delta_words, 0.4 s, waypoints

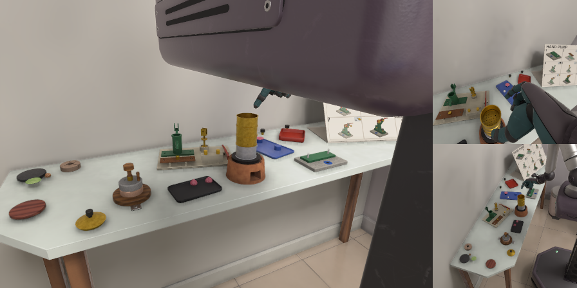R 114 132 665, -49 85 18, 34 0 94, 49, tips 15 3 125, 15 90 125, 6 43 74, -10 40 66, -22 39 59. Base. Camera 352, 0 36 93, 100 0 0

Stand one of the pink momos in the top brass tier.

R left 26 down 1 near 10 close 16t500510500i500488500m500501500r500500500l500500500 B500500500
